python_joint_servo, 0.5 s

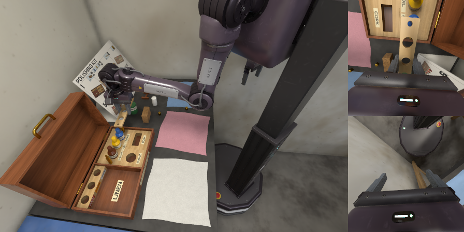R joints -60 23 -16 142 15 -79 13, 153 -189 933, 0 0 -100, 0 100 0, 110. L joints 3 1 41 100 -2 -103 -83, 368 479 939, 0 -1 -100, 70 72 -1, 35. Torso joints 885. Base. Camera -237 602 1508, 56 -37 -74, -60 -80 -5
right.servo_j([-1.054, 0.404, -0.279, 2.475, 0.259, -1.370, 0.229])
right.gripper.move(0.110)
left.servo_j([0.048, 0.025, 0.724, 1.744, -0.040, -1.801, -1.455])
left.gripper.move(0.035)
torso.move(0.885)
base.move(0.000, 0.000, 0.000)

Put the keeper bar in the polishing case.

right.servo_j([-1.052, 0.403, -0.279, 2.474, 0.259, -1.371, 0.229])
left.servo_j([0.069, 0.059, 0.986, 1.706, -0.102, -1.791, -1.657])
left.gripper.move(0.025)
